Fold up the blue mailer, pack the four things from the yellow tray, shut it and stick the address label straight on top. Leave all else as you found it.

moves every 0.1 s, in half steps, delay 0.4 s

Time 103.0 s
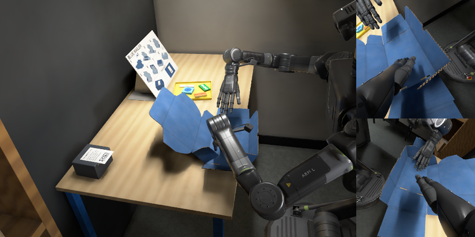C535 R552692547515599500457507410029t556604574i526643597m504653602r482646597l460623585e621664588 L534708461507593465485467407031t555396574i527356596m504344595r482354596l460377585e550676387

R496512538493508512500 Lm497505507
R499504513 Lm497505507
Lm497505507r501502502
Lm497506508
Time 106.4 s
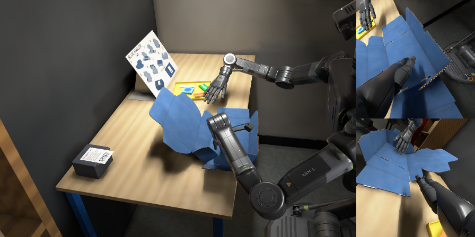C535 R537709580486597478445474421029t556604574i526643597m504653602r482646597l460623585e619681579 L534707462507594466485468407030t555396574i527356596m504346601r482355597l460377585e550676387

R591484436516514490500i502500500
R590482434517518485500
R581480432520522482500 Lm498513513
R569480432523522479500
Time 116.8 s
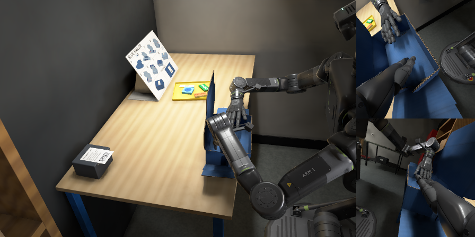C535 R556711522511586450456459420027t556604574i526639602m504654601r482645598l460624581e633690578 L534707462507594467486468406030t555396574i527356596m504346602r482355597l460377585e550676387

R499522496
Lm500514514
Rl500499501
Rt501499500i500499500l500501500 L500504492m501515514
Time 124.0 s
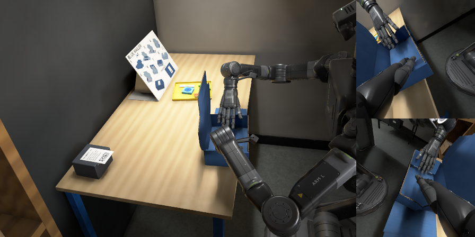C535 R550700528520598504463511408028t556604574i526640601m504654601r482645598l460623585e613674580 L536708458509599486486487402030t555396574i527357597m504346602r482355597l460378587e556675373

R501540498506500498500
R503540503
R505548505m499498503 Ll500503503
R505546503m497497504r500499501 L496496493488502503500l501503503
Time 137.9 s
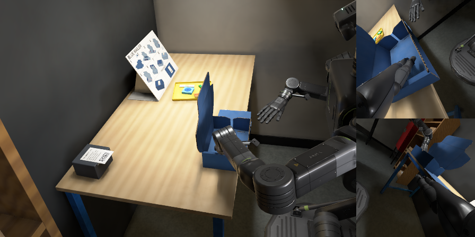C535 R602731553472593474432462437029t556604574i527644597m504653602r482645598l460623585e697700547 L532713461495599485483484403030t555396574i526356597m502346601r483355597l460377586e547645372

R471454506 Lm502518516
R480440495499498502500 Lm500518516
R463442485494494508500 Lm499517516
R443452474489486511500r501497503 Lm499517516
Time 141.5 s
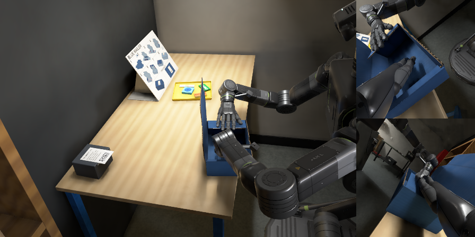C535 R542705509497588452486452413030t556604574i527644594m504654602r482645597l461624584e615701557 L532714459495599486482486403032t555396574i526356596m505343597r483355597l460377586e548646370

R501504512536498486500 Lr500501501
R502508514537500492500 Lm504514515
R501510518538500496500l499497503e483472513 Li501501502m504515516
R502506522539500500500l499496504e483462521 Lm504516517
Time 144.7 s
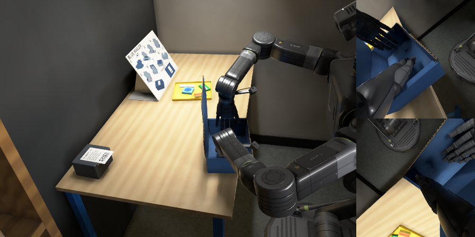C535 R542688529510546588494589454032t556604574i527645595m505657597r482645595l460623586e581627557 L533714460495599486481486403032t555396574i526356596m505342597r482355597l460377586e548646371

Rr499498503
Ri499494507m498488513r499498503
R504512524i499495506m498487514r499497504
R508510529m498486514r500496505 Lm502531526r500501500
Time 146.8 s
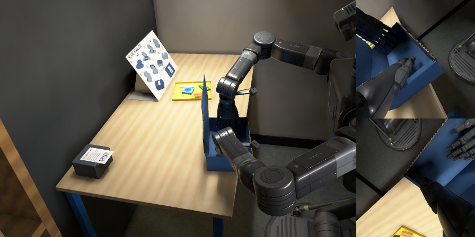C535 R544690533511545588494589455027t556604574i527641600m505651605r483643600l460623585e583628560 L533713460496599486481485403031t555396574i526356597m505344598r482355597l460377586e547646372

R504508515512502497500i499499501m499492508r499499501 Lt504501500m500530525
R503502505504504499500m500492508 Lt502500500i500498497
R503494497494506500500m500492507 Lt501500500i501499497
R505490495484504500500i500498502m500493507r499499501 Li501499497
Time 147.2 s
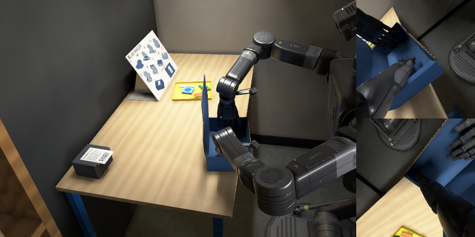C535 R544690533511546588494589455027t556604574i527642598m504651604r483643599l460623585e583628560 L533713460496599486480485403030t555396574i527358599m505344598r482355597l460377586e547646372

R505492495472502503500i500502498r500501499 L501524481t501500500i501499496
R508500500466500505500r500503498 L503510481t501500500
R507508504462500506500i500503497m501504496e541512551 L502490483i500501498
R508512506462500506500m501507493r500501499 L503474487i500500501m500530524
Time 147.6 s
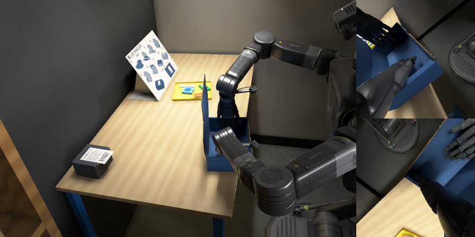C535 R544689533513550585492586450025t556604574i526641599m504648607r482642600l460623585e584628561 L533713460496599486480485403031t557397574i527358598m505344598r482355597l460377586e548646372

R508514508462500506500m501506493 L503466487t498499500i499501503e494470508
R510516508462500504500m500505495 L513472472495494495500m500519512e509478481
R510518506462500504500r501499500l500501499 L525476454504486491500i500499500m500506503
R511518501462502504500r500503496l500499500 L533478446511482489500t500501500i500499499m500486491
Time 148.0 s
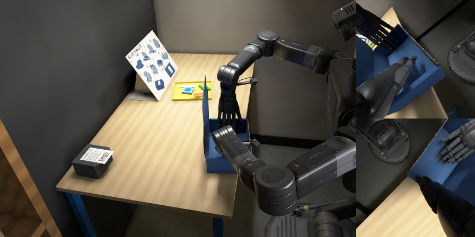C535 R545691532510571570489571430026t555604574i526643597m504647609r482645598l460623585e590630570 L533711459496599484480483403027t558397574i527357595m505353609r482355597l460377586e548645371

R510520499462502504500l500500499 L533480447513482488500t501500500m500476483
R510522497461502502500m500501499r500504496l500499500 L522488465511488493500t499500500m500479483
R508524498463502500500r500503496 L509496487m500488489
R507524496462502498500m500501499r500503496 Lm500495494
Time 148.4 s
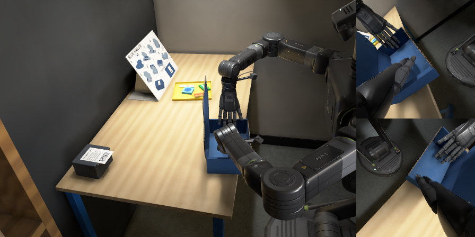C535 R547695533508587548487549414029t555604574i526643597m505654602r483641602l460624585e600635580 L536705452501599485486485402017t556396574i527356597m504373622r482355597l460377586e551641365

R507526494462502498500m500501499r500501498
R507526494475500499500 L502510499m500499499
R505526497r500499501 L504520499
R504530499500500500500l500501500e502508499 L502526499
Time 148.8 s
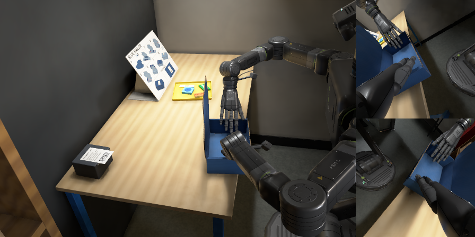C535 R549700531508597522485523404030t555604574i526643597m505655601r483645598l460622585e609643586 L540703447506599491492492401029t555396574i527357597m504348604r482355597l460377586e558642355

R504534501t500499502l500501500e499506498 L500526500
R503530505 L500518500
Rl500498503 Lt501501501
Rt500498504
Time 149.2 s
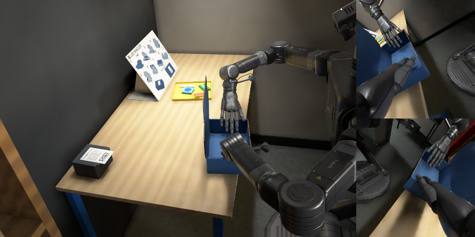C535 R549704529508599507485508401029t556605572i526643597m505655600r483645597l460623585e612649588 L540705447506599491492491401030t555396574i527357597m504346602r482355597l460377586e558643355

Rt500497505 Lt501501502
Rl500496505 Lt501501502
R506524509t499497506 L501510498t499501502
Rt498497506l500496505 L499514498t497500503
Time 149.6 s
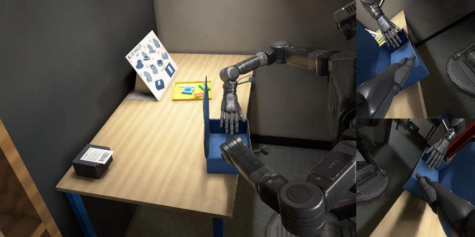C535 R549706528507600504485505401029t557606570i526643597m505655600r483645598l460626581e613650587 L540708447507599492492492401029t556396573i527357597m504346602r482355597l460377586e558644356

R499524511t498497507l500495505 L492514502t496500503
R486524516510502497500t497497507l500495505 L475514507496502501500
R473524524510504497500t497497507l500495505 L456514512496504501500
R458524530510506497500t494498508l499496504 L438512517496506501500t497500502
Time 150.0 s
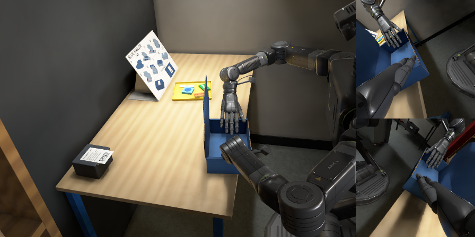C535 R549706528507600504485505401029t557605571i526643597m505655600r483645598l460625583e613650588 L540708447507599492492493401030t557396573i527357597m504346602r482355597l460377586e558644356

R447524535508508498500t493498509 L427512522498506501500
R442524538508508498500t490498510 L421512523498506501500t495500503e469506548
R440524539508508498500t491498510l499499501 L417512524498506501500t493499503e467504554
R440524539508510500500t488498510l499500500 L415512523498506501500t492499503e468506558
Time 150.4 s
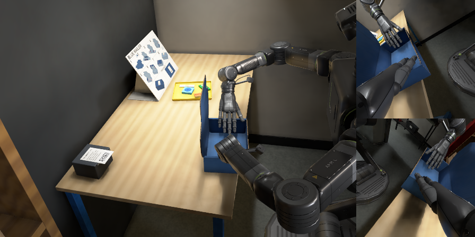C535 R546706530508600504484505401031t561604571i526643597m505655600r483645598l461620587e611650586 L535708449507599492490492401030t559397574i527357597m504346602r482355597l460377586e556645359

R440524539510510499500l499501499 L415512523498506501500
R440524539510508499500t488498510 L415512523498508501500
R442524538508508500500t490498509l499502498e463498469 L417512524498508501500
R446524537508508500500t490497510l500503497 L423512521498506501500t495499502l500499499
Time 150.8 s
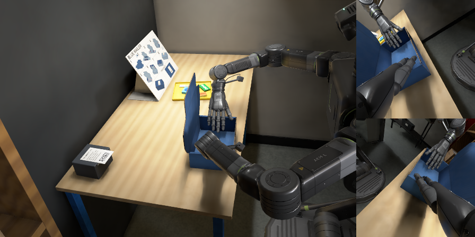C535 R534706534509600503479505402032t562602572i526643597m505655600r483645598l461619589e605651582 L520708455506599491485492401030t557397574i527357597m504346602r482355597l460377586e549646369

R454524535508506500500t488498510 L432512516498504501500
R459524532508506500500t487498510 L439514512498504501500t496500502
R470524527t485499509 L453514509t497500502l500501501
R485524521 Ll500502501
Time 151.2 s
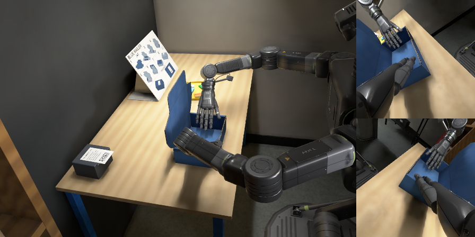C535 R523706539509600503474505404031t559603573i526643597m505655600r483645598l460621587e597651576 L504708461506599491480492402029t555396575i527357597m504346602r482355597l460377585e543648384

R495524518 Lt496500502
Lt497500502l500500499
Rt491498507
R500524515 L492512494t498500502l500500501
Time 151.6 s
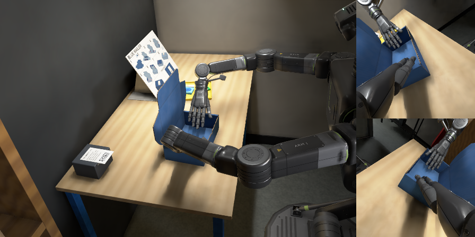C535 R515706543509600502471505405030t554604575i526643597m505655600r483645598l460622585e590651570 L494708465505599490477492403029t555396575i527357597m504346602r482355597l460377585e540649397

R500508515t492498507 L492494492t498500501l500500501
R500486515t492498506 L494470491t497500501e498478492
R500460515508502500500t494498505 L495440489t499501501e500464485
R506436513504504499500t495499503 L498416484502498499500e501456481
R513416517502508499500t504501497 L499406465502492499500t502500499
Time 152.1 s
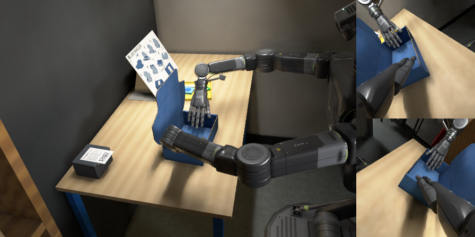C535 R515706543509600503471505404030t554604575i526643597m505655600r483645598l460622585e590651569 L494708465505599490477492403030t555396575i527357597m504346602r482355597l460377585e540649398

R519410526501512498500t506502494 L495410443499488498500t503500499
R521414538499516496500t507502494e522458521 L489422428499484496500
R520426544498520494500t506501496 L486436425498482494500t501500499
R515454533499514496500 L490460447499488496500
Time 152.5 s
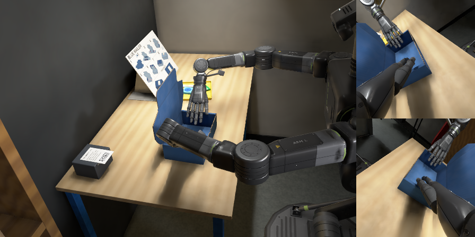C535 R515699546510599505469508405032t546602581i526643597m505655600r483645598l460622585e591646572 L492698463506599490478491403030t553396576i527357597m504346602r482355597l460377586e540643395

R508480512
hold
hold
R502500499
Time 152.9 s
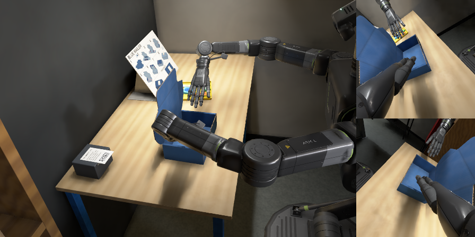C535 R519681553512599504459509409030t554604575i526643597m505655600r483645598l460622585e596638577 L490681449509599490489491401030t555396575i527357597m504346602r482355597l460377586e542636385

L504498499
hold
R506498498 L505498497
L505498497
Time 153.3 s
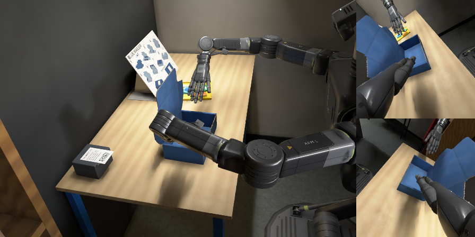C535 R519679555513599503457509410030t556604574i526643597m505655600r483645598l460622585e597637577 L490679447510599490490491401030t555396574i527357597m504346602r482355597l460377586e542635384

hold
L504498499
hold
hold
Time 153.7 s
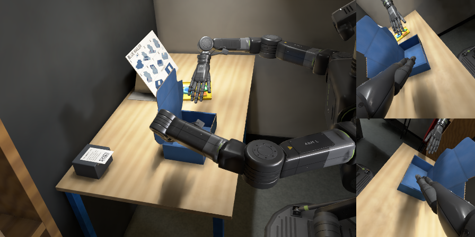C535 R520679555513599503457509410030t556604574i526643597m505655600r483645598l460622585e597637577 L490679447510599490490491401030t555396574i527357597m504346602r482355597l460377586e543635384

R534504501497504505500 L521504463507496502500
R564508506492508510500 L541508429511492503500e543512399
R583510507491512513500 L552510407514488505500e559514382
R582508503491510513500 L553508411516490506500e566516393
R578512504489510511500 L549514412516490506500e573518402
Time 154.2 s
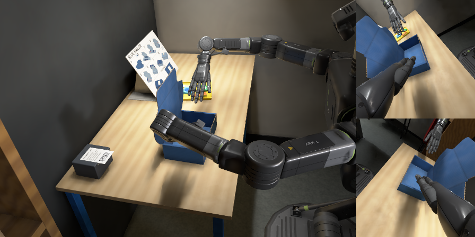C535 R520679554513599503457508410030t556604574i526643597m505655600r483645598l460622585e597637578 L491679446509599491490492401030t555396574i527357597m504346602r482355597l460377586e543635383

R574516507489510511500 L547516415516492504500
R574514507489510511500 L547514415516492504500
R578512504490510511500 L548512417514490505500
R578512504490510511500 L548510417514490505500
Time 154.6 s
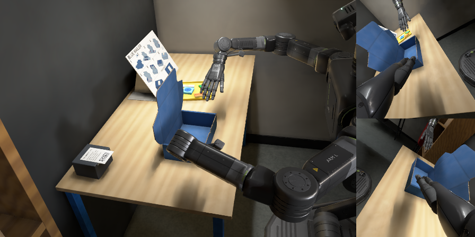C535 R536681555504600497450499413030t556604574i526643597m505655600r483645598l460622585e616640590 L501681428505600502498502400030t555396574i527357597m504346602r482355597l460377586e554637360

R572512505490510511500 L545510422514492505500
R546508502 L528508451
R516502500497502503500 L510502483502498499500
hold
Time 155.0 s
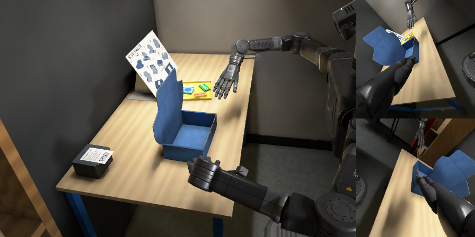C535 R549684556496599490445490417030t556604574i526643597m505655600r483644598l460622585e638643597 L509684413502599511504511401030t555396574i527357597m504346602r482355597l460377586e571641343

hold
L500498500500500500500
L502498499
hold
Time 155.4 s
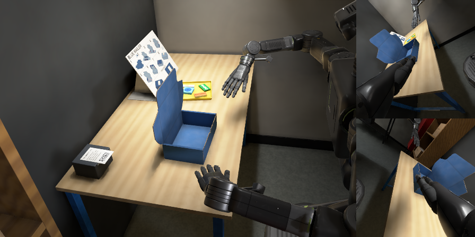C535 R559686556489598486442483421030t556604574i526643597m505655600r483644598l460622585e651643598 L515686402499598518507518402030t555396574i527357597m504346602r482355597l460377586e582641336

R502490501 L502490501
R502478501e501490498 L502478501e502490499
R502464501e501482496 L502462499501500502500e504478501
R502452499e500474494 L502452499e503470503
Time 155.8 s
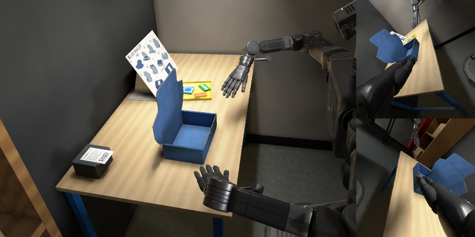C535 R559686556490598486442483420030t556604574i526643597m505655600r483644598l460622585e651643598 L515686402499598518508518402030t555396574i527357597m504346602r482355597l460377586e582641336

R502448499e500472494 L502446499e501468504
R500442500e498470494 L502442499e501466504
R500450500e498470494 L500450500e501466504
R500456500e501468496 L500456500e501466504
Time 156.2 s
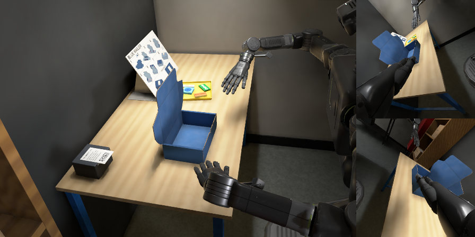C535 R559680556490598486442482420030t556604574i526643597m505655600r483644598l460622585e651641597 L515680402498598518507518402030t555396574i527357597m504346602r482355597l460377586e583639336

R502458499e501468496 L500456500e501466504
R502458501e501470496 L501458502e499468504
R500456500e499470496 L501456502e499468504
R500460500e497472495 L500460500e499470504
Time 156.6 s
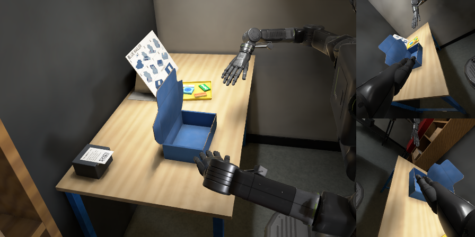C535 R559669556490598486442483420030t556604574i526643597m505655600r483644598l460622585e651635596 L515669402498598518507518402030t555396574i527357597m504346602r482355597l460377586e583632337

R500460500e498472494 L500460500e499470504
R500458500e498468494 L502458499e499468504
R500456500e497470495 L502454499e499468504
R501456502e497474495 L500456500499500498500e497472505
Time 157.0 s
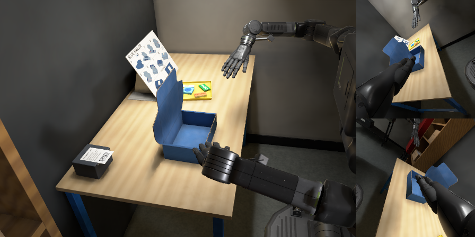C535 R559661556490598486442482421030t556604574i526643597m505655600r483644598l460622585e651628595 L515661402498598518507518402030t555396574i527357597m504346602r482355597l460377586e583625338

R501460502e497480495 L501462502e498480507
R502470499e497482495 L501470502e500482506
R502482499e498490492 L502480499e502490506
Re497502495 Le501502504
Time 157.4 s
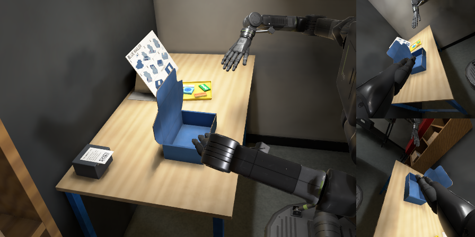C535 R559651556490598486442483420030t556604574i526643597m505655600r483644598l460622585e650622594 L515651402499598518508518402030t555396574i527357597m504346602r482355597l460377586e583618338

hold
R502498499
hold
hold
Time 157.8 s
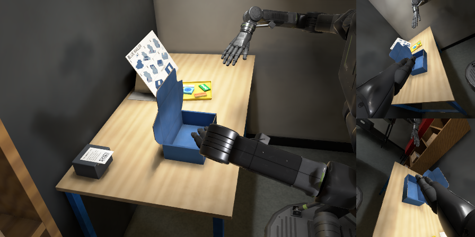C535 R559646557490598486442483420030t556604574i526643597m505655600r483644598l460622585e650618593 L515646402499598518508518402030t555396574i527357597m504346602r482355597l460377586e583614340

hold
B504495503
B513487509
B522477515
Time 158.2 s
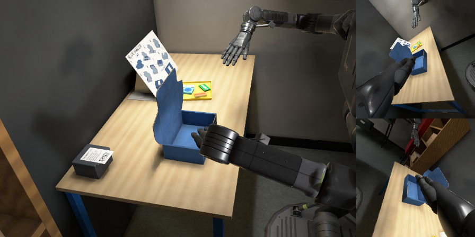C535 R559646556490598486442483420030t556604574i526643597m505655600r483644598l460622585e650619593 L515646402499598518508518402030t555396574i527357597m504346602r482355597l460377586e583615340

B530469520
B537462525
B541458528
L498500500 B541457528
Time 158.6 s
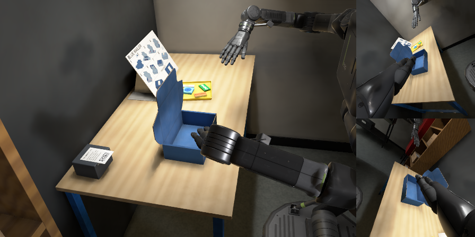C535 R555645558489599486444483419030t556604574i526643597m505655600r483644598l460622585e646619596 L514646403499598518509518402030t555396574i527357597m504346602r482355597l460377586e583615342

B541458528
B537462526
B532468522
B524475517
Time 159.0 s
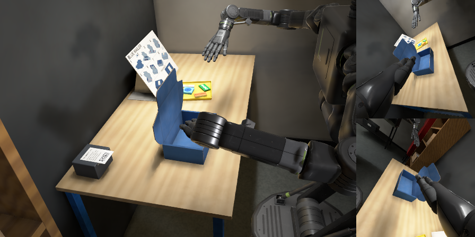C535 R535646573491598485450482415030t556604574i526643597m505655600r483644598l460622585e626619615 L506646416498598517517517403030t555396574i527357597m504346602r482355597l460377586e580615357

B515484511
B506493504
hold
hold
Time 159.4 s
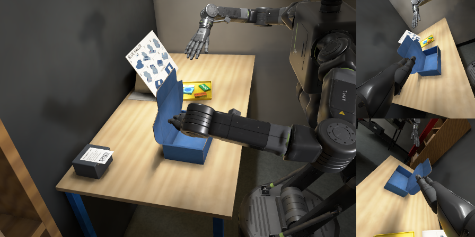C535 R516647585492598484456482412030t556604574i526643597m505655600r483644598l460622585e602619633 L499646425497598517524517405030t555396574i527357597m504346602r482355597l460377586e578615373

hold
hold
hold
hold
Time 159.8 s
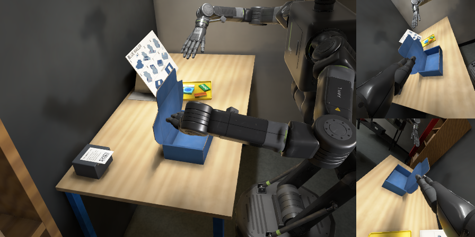C535 R514646585492598484457483411030t556604574i526643597m505655600r483644598l460622585e596619638 L498646426496598517525518405030t555396574i527357597m504346602r482355597l460377586e577615377

hold
hold
E498500
E482500
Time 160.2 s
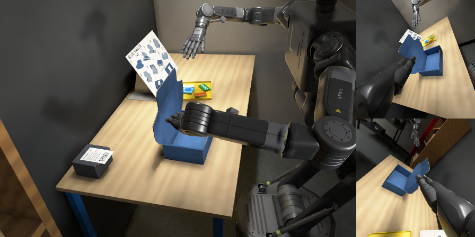C535 R513646586493598484457483411030t556604574i526643597m505655600r483644598l460622585e596619637 L498646426496598517525518405030t555396574i527357597m504346602r482355597l460377586e576615377

E455500
E431500
E422500
E437500
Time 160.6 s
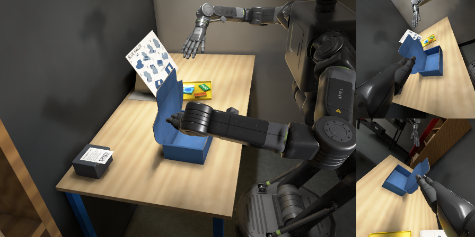C535 R513646585492598484457483411030t556604574i526643597m505655600r483644598l460622585e596619638 L498646426496598517525518405030t555396574i527357597m504346602r482355597l460377586e576615377

hold
hold
hold
hold
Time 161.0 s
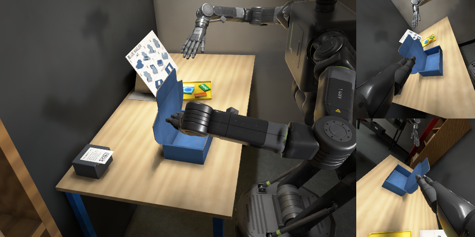C535 R513646586492598484457483411030t556604574i526643597m505655600r483644598l460622585e596619638 L498646426496598517525518405030t555396574i527357597m504346602r482355597l460377586e576615377

hold
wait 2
E509508
E531529
E556552
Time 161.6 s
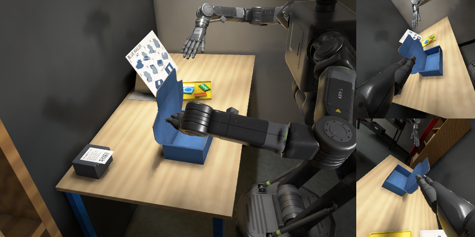C535 R513646586492598484457483411030t556604574i526643597m505655600r483644598l460622585e596619638 L498646426496598517525518405030t555396574i527357597m504346602r482355597l460377586e576615377

E568564
E558554
hold
hold
hold
